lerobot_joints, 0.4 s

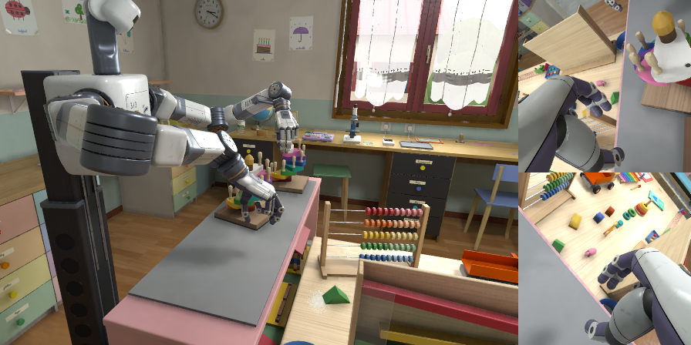R joints 95 52 -111 127 44 -66 85, 494 -166 933, 0 1 -100, 100 7 0, 50, tips 15 14 124, 24 79 125, 6 79 125, -10 40 66, -22 39 60. L joints 59 47 -38 89 94 -89 -43, 562 247 1026, 0 0 -100, -25 97 0, 50, tips 15 -14 124, 23 -79 125, 6 -79 125, -10 -40 66, -22 -39 60. Torso joints 699. Base. Camera 513 -939 1322, -3 95 -32, 100 3 1
{"right_j1.pos": 95.5, "right_j2.pos": 52.1, "right_j3.pos": -110.8, "right_j4.pos": 126.9, "right_j5.pos": 44.2, "right_j6.pos": -66.5, "right_j7.pos": 84.6, "right_grip.pos": 52, "right_thumb_x.pos": 14.9, "right_thumb_y.pos": 14.4, "right_thumb_z.pos": 124.1, "right_index_x.pos": 23.6, "right_index_y.pos": 78.9, "right_index_z.pos": 125.3, "right_middle_x.pos": 6.2, "right_middle_y.pos": 79.2, "right_middle_z.pos": 125.1, "right_ring_x.pos": -9.8, "right_ring_y.pos": 39.9, "right_ring_z.pos": 66.0, "right_little_x.pos": -21.7, "right_little_y.pos": 38.8, "right_little_z.pos": 59.6, "left_j1.pos": 58.6, "left_j2.pos": 47.5, "left_j3.pos": -37.8, "left_j4.pos": 89.3, "left_j5.pos": 93.6, "left_j6.pos": -89.3, "left_j7.pos": -42.6, "left_grip.pos": 52, "left_thumb_x.pos": 14.7, "left_thumb_y.pos": -14.1, "left_thumb_z.pos": 124.4, "left_index_x.pos": 23.5, "left_index_y.pos": -78.9, "left_index_z.pos": 125.2, "left_middle_x.pos": 6.4, "left_middle_y.pos": -79.2, "left_middle_z.pos": 125.4, "left_ring_x.pos": -10.0, "left_ring_y.pos": -40.1, "left_ring_z.pos": 66.2, "left_little_x.pos": -21.6, "left_little_y.pos": -38.8, "left_little_z.pos": 59.8, "t1.pos": 698.9, "forward.pos": 0.0, "left.pos": 0.0, "turn_left.pos": 0.0}

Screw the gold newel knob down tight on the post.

{"right_j1.pos": 95.1, "right_j2.pos": 53.2, "right_j3.pos": -111.2, "right_j4.pos": 126.9, "right_j5.pos": 43.8, "right_j6.pos": -65.6, "right_j7.pos": 83.3, "right_grip.pos": 52, "right_thumb_x.pos": 14.9, "right_thumb_y.pos": 14.7, "right_thumb_z.pos": 124.0, "right_index_x.pos": 23.5, "right_index_y.pos": 79.0, "right_index_z.pos": 125.3, "right_middle_x.pos": 6.1, "right_middle_y.pos": 79.3, "right_middle_z.pos": 125.1, "right_ring_x.pos": -9.8, "right_ring_y.pos": 39.9, "right_ring_z.pos": 66.1, "right_little_x.pos": -21.5, "right_little_y.pos": 38.9, "right_little_z.pos": 59.7, "left_j1.pos": 59.3, "left_j2.pos": 47.4, "left_j3.pos": -37.7, "left_j4.pos": 88.3, "left_j5.pos": 93.8, "left_j6.pos": -90.1, "left_j7.pos": -43.1, "left_grip.pos": 52, "left_thumb_x.pos": 14.7, "left_thumb_y.pos": -14.2, "left_thumb_z.pos": 124.4, "left_index_x.pos": 23.5, "left_index_y.pos": -79.0, "left_index_z.pos": 125.2, "left_middle_x.pos": 6.4, "left_middle_y.pos": -79.5, "left_middle_z.pos": 125.5, "left_ring_x.pos": -10.1, "left_ring_y.pos": -40.3, "left_ring_z.pos": 65.4, "left_little_x.pos": -21.2, "left_little_y.pos": -39.3, "left_little_z.pos": 59.4, "t1.pos": 698.9, "forward.pos": 0.0, "left.pos": 0.0, "turn_left.pos": 0.0}
